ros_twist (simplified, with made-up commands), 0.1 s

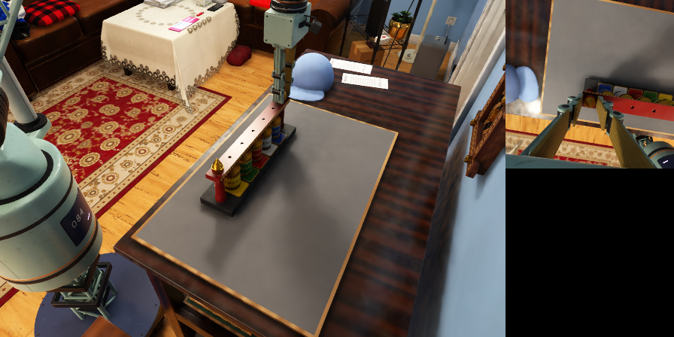R 713 301 165, 0 0 -100, -46 -89 0, 36. Camera 622 -562 707, 0 70 -71, 100 0 0

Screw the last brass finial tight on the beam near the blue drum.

twist: {linear: {x: 0.000, y: 0.000, z: 0.000}, angular: {x: 0.00, y: 0.00, z: 1.53}}
gripper: {position: 0.036}
